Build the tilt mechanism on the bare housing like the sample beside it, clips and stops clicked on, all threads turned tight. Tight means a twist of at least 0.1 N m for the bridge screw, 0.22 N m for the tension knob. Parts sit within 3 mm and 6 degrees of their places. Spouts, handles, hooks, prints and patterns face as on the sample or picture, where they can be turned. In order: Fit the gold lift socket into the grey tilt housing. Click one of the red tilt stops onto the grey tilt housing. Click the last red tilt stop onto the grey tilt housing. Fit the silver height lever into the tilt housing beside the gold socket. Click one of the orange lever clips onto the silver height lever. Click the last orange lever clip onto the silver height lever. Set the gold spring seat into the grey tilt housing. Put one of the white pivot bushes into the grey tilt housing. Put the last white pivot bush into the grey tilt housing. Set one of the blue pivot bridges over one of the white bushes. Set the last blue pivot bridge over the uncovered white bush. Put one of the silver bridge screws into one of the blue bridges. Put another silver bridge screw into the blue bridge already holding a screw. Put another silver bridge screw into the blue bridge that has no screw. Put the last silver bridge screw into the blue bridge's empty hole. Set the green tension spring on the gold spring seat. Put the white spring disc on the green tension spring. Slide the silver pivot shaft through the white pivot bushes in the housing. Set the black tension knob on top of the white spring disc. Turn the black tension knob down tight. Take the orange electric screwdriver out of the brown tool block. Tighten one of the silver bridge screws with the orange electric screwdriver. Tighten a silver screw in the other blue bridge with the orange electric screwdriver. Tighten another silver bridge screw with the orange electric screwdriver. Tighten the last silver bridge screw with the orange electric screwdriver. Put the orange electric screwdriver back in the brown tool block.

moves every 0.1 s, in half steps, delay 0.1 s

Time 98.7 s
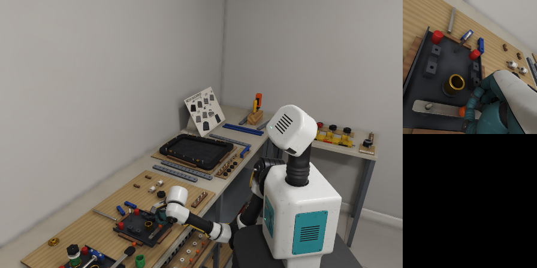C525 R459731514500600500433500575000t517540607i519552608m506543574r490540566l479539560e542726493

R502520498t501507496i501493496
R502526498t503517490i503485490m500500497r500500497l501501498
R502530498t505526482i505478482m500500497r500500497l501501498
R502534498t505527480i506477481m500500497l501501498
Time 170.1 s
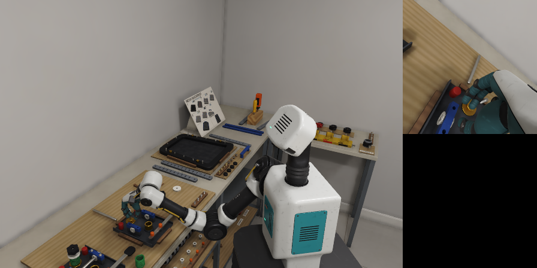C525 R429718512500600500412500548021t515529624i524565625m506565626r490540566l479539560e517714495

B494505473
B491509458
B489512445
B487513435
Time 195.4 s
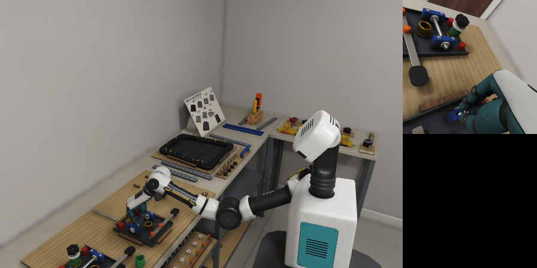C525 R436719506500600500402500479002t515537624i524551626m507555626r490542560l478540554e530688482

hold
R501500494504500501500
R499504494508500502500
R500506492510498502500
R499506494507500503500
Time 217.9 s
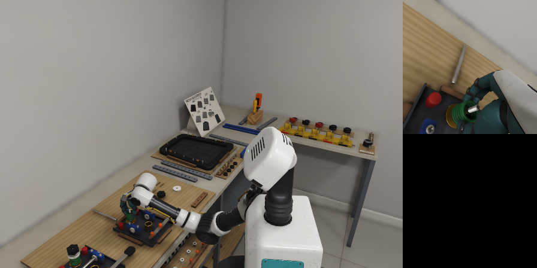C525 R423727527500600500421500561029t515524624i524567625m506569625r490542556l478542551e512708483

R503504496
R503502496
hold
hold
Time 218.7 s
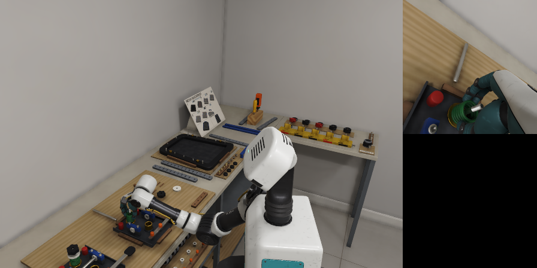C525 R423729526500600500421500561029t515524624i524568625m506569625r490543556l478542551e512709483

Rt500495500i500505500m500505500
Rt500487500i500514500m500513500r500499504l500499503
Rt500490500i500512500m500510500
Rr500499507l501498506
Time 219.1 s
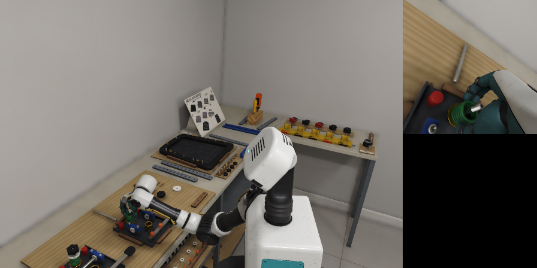C525 R423729526500600500421500561042t515518625i524574625m506576625r490542557l478541551e512709483

Rl500499503
Rr500500504
Rr500500502l500500502
R502484498r500500502
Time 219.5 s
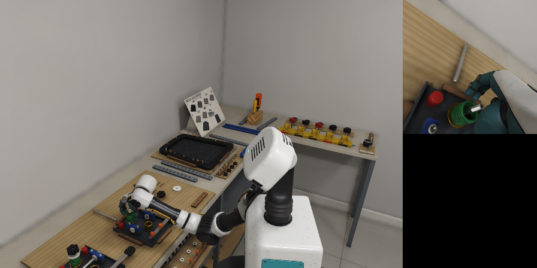C525 R423729526500600500421500561056t515511624i524582625m506582625r490541564l478540556e512709483

R504468501
R508440510l500500502
R517424519500504500500
R528426536500514500500
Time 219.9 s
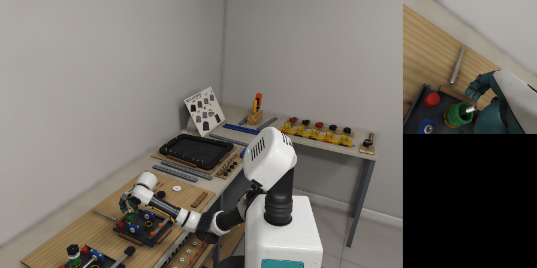C525 R424724527500600500421500561057t515511624i524582625m506582625r490541566l478540558e511707484

R538448548500526500500l501499501
R548472566500536498500
R557492576500540500500
R563506585500542500500
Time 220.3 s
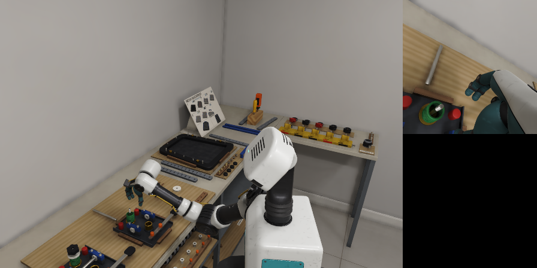C525 R430714536500600500431500572057t515511624i524582625m506582625r490540566l479539560e513703491

R567512588500542500500
R564514590500542500500
R564516590500542500500
R566514590500542500500
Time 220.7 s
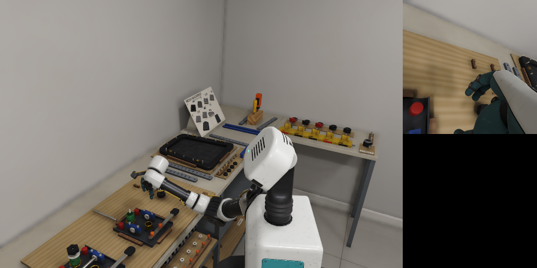C525 R442716554500600499453501588057t515511624i524582625m506582625r490540566l479539560e521700501

R567514588502542498500
R568514590502542498500
R566516590502542500500
R566518590500540500500
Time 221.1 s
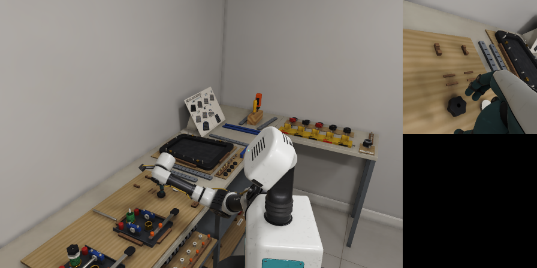C525 R454720572500600499480501598057t515511624i524582625m506582625r490540566l479539560e526696507

R565524586500538500500
R555534574502534500500
R542540555502530500500
R525540529502518498500
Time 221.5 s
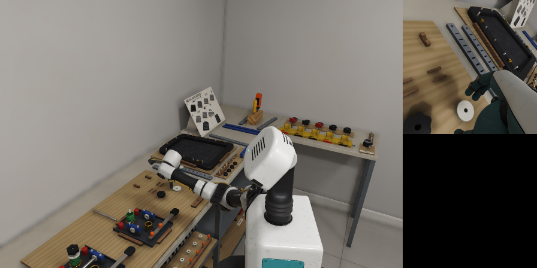C525 R466726589500600499506501600057t515511624i524582625m506582625r490540566l479539560e526691511

R512530512
R506516501
hold
hold
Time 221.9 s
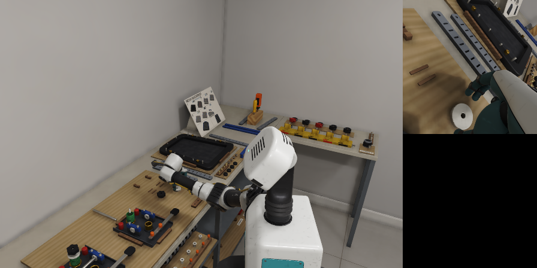C525 R470733594500600500514500599057t515511624i524582625m506582625r490540566l479539560e523691510

hold
R501496496
hold
R503500496t500505500i500495500m500495500
R505506495
R507512495t500505500i500495500m500495500
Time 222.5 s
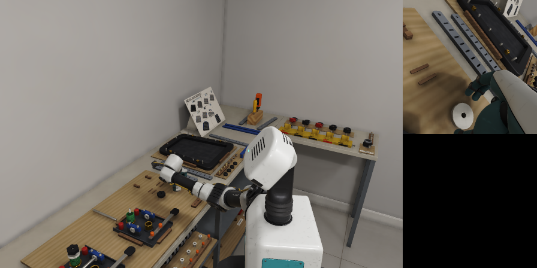C525 R470733593500600500514500599056t515511624i524582625m506582625r490540566l479539560e523691510

R507512495t500504500i500495500m500495500
R505510497t500504500i500495500m500495500
Rt500504500i500495500m500495500
Rt500504500i500495500m500495500
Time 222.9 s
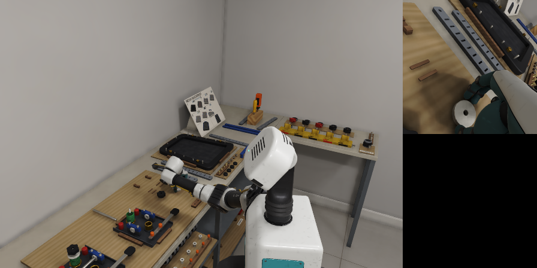C525 R470736593500600500514500599042t515518624i524575625m506574625r490540566l479539560e524692509

Rt500499500i500495500m500499500
Rt500499500i500495500
Rt500504499i499499499m500498499
Rt501511499i499499500m500496499r500500499l500501498
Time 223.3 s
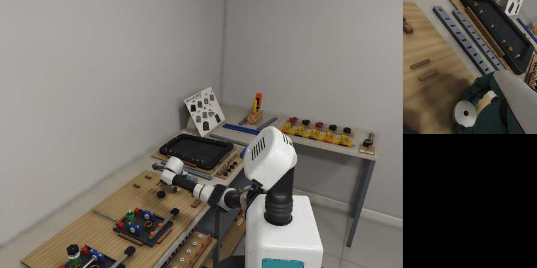C525 R470736593500600500514500599039t515517625i524570626m506572625r490540566l479539560e524692509

Rt501512498i499499499m500496499r500500497l501500497
R501490494t501509499i500497500l501500497
R496480489500502502500i500495499m500495499r500500497l501500497
R485468473t500508499m500494499r500500497
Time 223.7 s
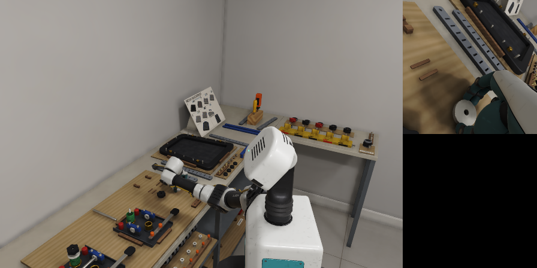C525 R470736593500600500514500599037t515520624i524571625m506572625r490540563l479539557e524692509

R467458447500504500500l500500498
R450456423500506500500t500509498r500500497l500500498
R438458409500506500500t500510498m500495498l500500498
R431462401500506500500t500512498i499495499m500494498r500501497l500501498
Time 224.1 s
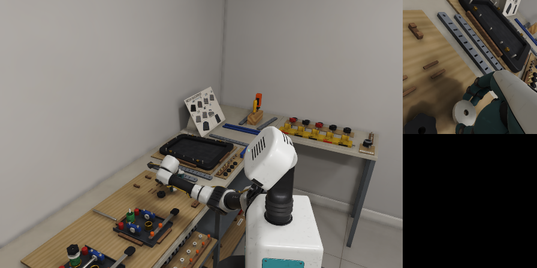C525 R464730585500600500516500599037t515520624i524570625m506571626r490540560l479539555e522694507

R432466399500508500500t501512498l500501498
R432466399500508500500
R432466399498508500500i499494499r499501498l500501499
R431464401498506500500l500501499
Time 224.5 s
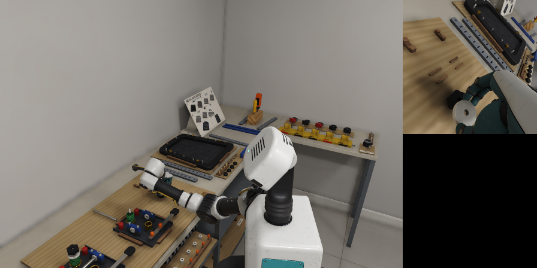C525 R451724566500600500521500598036t515520624i524570625m506571625r491541558l479540552e511697497

R432464399500508500500
R434466400500506500500r500502499l500501499
R432468399500506500500
R433470402500506500500
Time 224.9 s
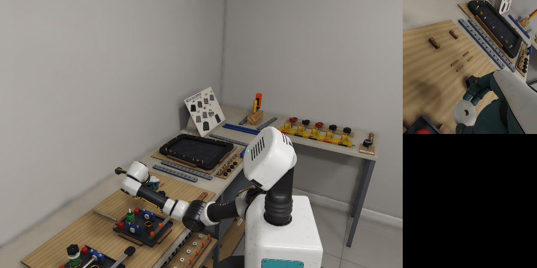C525 R438718547500600500526500597036t515520624i524570625m506571625r490542556l478541551e498696484

R436476408500506500500
R449486425500506500500
R467500449
R485506473
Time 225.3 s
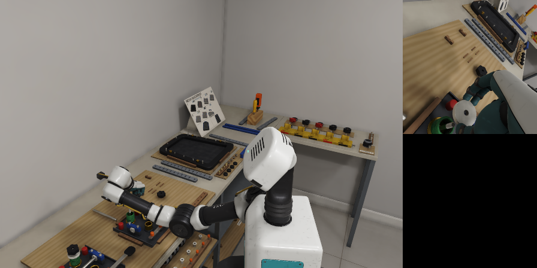C525 R425714530500600500529500596036t515520624i524570625m506571625r490543556l478542551e487690472

hold
hold
hold
hold
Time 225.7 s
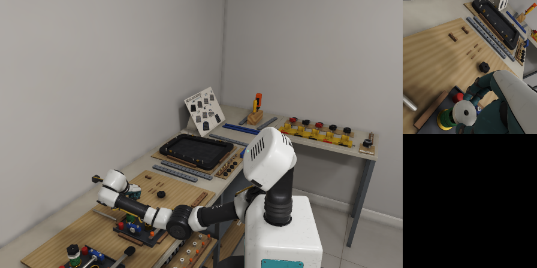C525 R423715526500600500530500595036t515520624i524570625m506571625r490543556l478542551e486689470

R502498498500502500500
R502502498
R504504501
R504508501
R502508498
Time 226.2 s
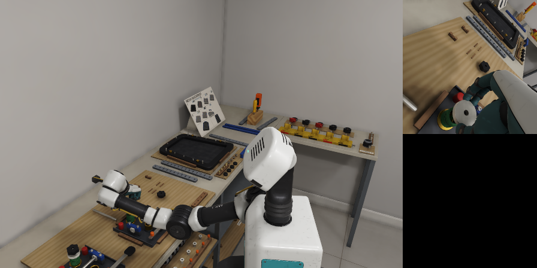C525 R423716526500600500531500595036t515520624i524570625m506571625r490543556l478542551e486689470

R502510498
R501510496
R502510498
R502508498
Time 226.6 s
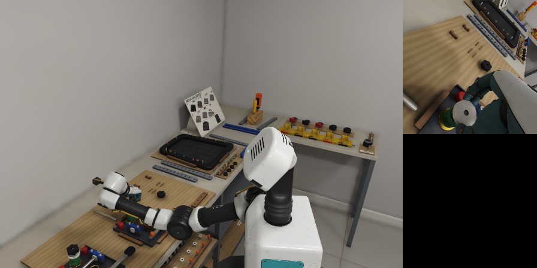C525 R423718527500600500531500595036t515520624i524570625m506571625r490543556l478542551e486690470

R502508498
R503508496
R501508496
R500508498
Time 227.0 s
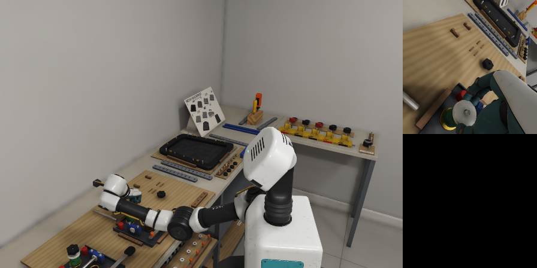C525 R423721527500600500531500595036t515520624i524570625m506571625r490543556l478542551e487691470

R500508498
R502508498
hold
hold
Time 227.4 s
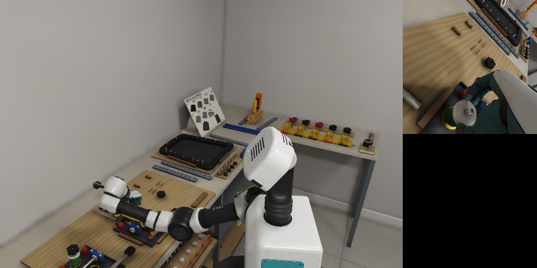C525 R423723527500600500531500595036t515520624i524570625m506571625r490543556l478542551e487692469

hold
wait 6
Rt500506499i500497499m500497499
Rt499500500i500499500m500499500
Rt500498500i500502500m500502500
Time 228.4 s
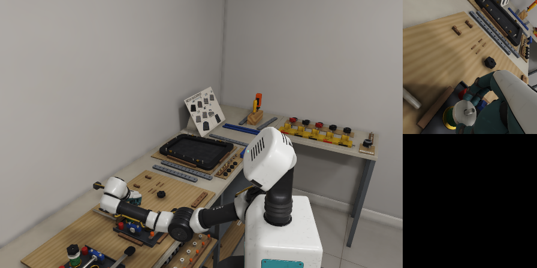C525 R423724527500600500531500595036t515520624i524570625m506571625r490543556l478542551e487692469

Rt500496500i500505500m500504500
Rm500504500
Ri500504500m500504500
Rt501500500i500503500r500499502l500499501
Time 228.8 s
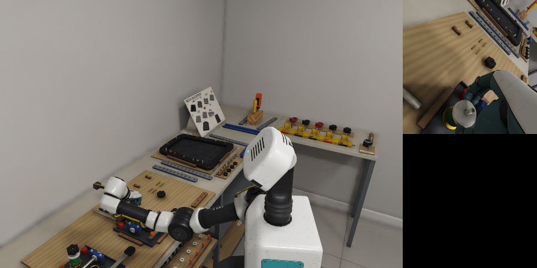C525 R423723527500600500531500595044t515516624i524574625m506575625r490543556l478542551e487692469

Rt500501500r500498506l501498505
R504490499t500501500r500498504l500498504
R504480499r500498507l501498506
R502472498
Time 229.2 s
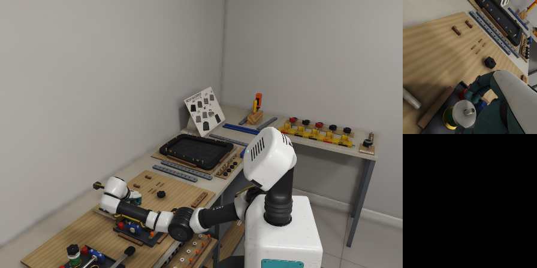C525 R423723527500600500531500595046t515516624i524577625m506577625r490541560l478540554e487692469

R501470496r500499505l501500504
R501476496r500500502l500500502
R503484496
hold
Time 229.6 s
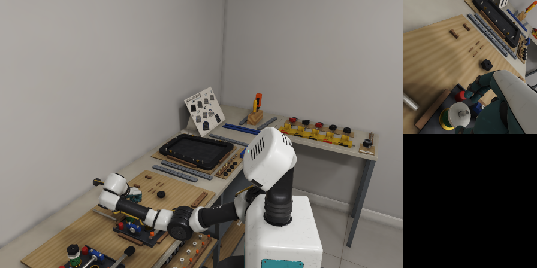C525 R423719527500600500531500595046t515516624i524577625m506577625r490540566l479539559e486691470

R502496498
hold
hold
Rt500497501i499504501m500496498
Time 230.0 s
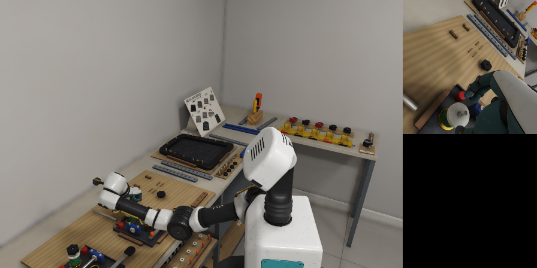C525 R423718527500600500531500595046t515516624i524577625m506577625r490540566l478539559e486690470

Rt500489502i497514502m499480487
Rt500479500i495522500m499472471
Rt500476498i494522497m500473458
Ri494514496m501486464
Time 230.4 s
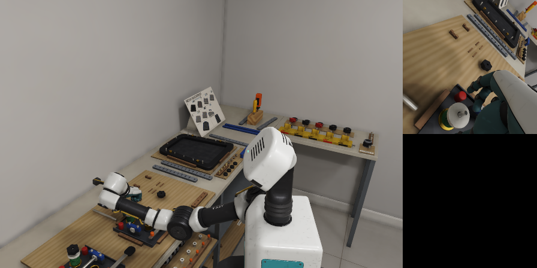C525 R423718527500600500531500595058t515501626i520595627m505552604r490540566l478539559e486690470

Rt500491498i496507498
Rm500499492
hold
hold
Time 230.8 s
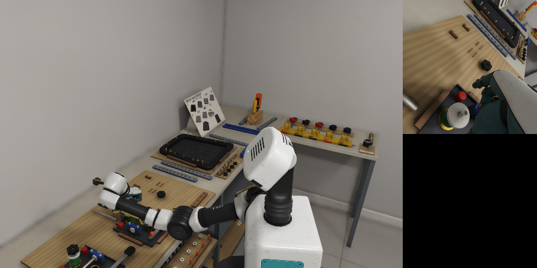C525 R423718527500600500531500595072t515488623i515606624m506543575r490540566l478539559e486690470

R504492501500504500500t500509501i499491502
R507486503500508500500t500511501i499488501
R512480512500516500500t500513501i500488501
R517478519500522500500t500510497i500489494
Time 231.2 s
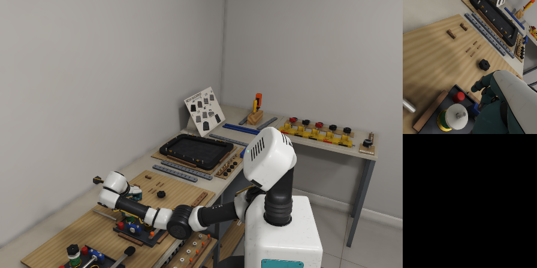C525 R424717527500600500534500594057t515497624i515595625m506543575r490540566l478539559e486690470

R517482519500522500500t500511490i500487486
R512490510500518500500t501513483i501488483
Ri502490488
Rt501511491i502490495
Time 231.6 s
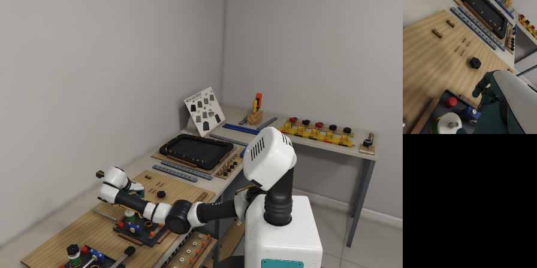C525 R426715531500600500546500589033t516513612i515579610m506543575r490540566l478539559e485686473

R502496498t501511497i501491499
Ri501495500
Rt500502499i500497500
hold
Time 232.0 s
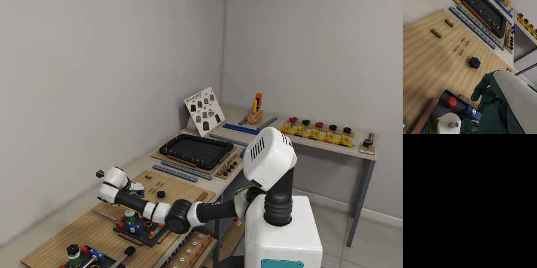C525 R426715531500600500547500588017t517524607i517569608m506543575r490540566l478539559e484685473

Rt500499500 B505500500
Rt500499500i500499500 B513500500
Rt500502499i501496499m500500498r500500499l501500499 B523499501
Rt500501500i500499500m500501500r500500501l501500500 B532499501
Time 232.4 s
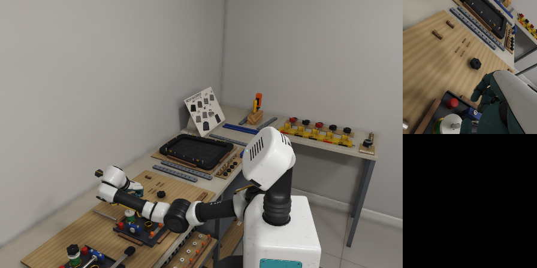C525 R424715531500600500547500588018t517523606i517568608m506543575r490540566l478539559e482685473

Rt500503499i500497499m500500499r500500499l500500499 B538499501
Rt500501501i499502501m500500501r500500501l500500501 B541499501
B540498501
B537498501
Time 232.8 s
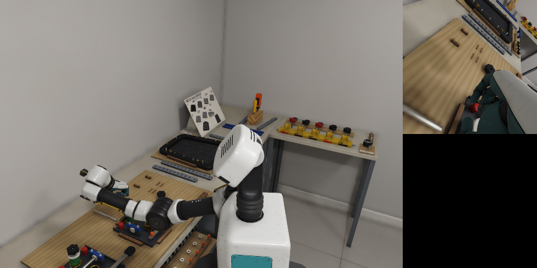C525 R409715533500600500546500589014t517526606i517566607m506543574r490540565l479539559e467685475

B532499501
B523500501
B513500501
hold
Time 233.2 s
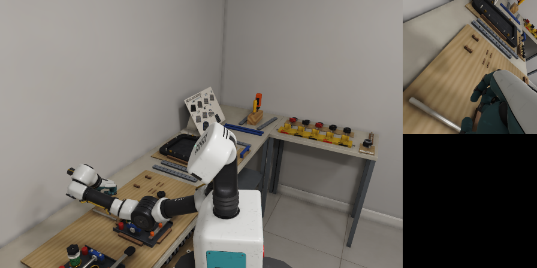C525 R394716535500600499546500589015t517525607i517568608m506543574r490540566l479539560e454686478

hold
hold
hold
hold
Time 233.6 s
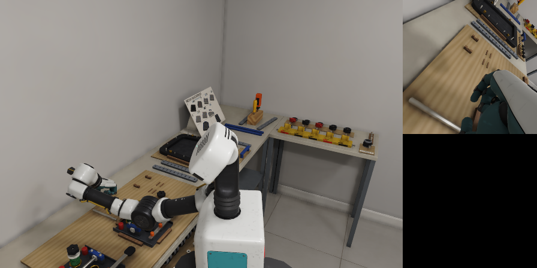C525 R395715535500600500546500589015t517525607i517568608m506543574r490540566l479539560e453686478

hold
hold
hold
hold
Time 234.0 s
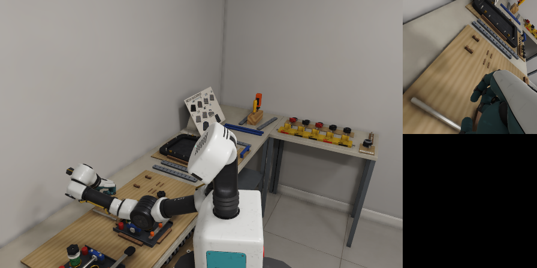C525 R394715535500600500546500589015t517525607i517568608m506543574r490540566l479539560e452685478

hold
hold
R502506498
R503520496
R505546497
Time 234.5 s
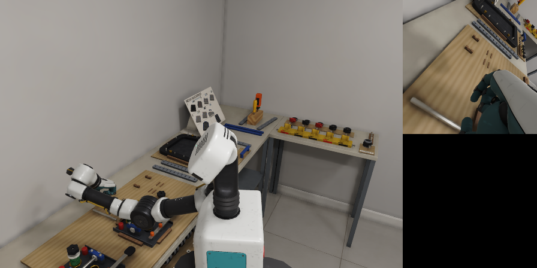C525 R394715535500600500546500589015t517525607i517568608m506543574r490540566l479539560e453685478

R505566497
R504578499
R505576497502502500500
R505560497
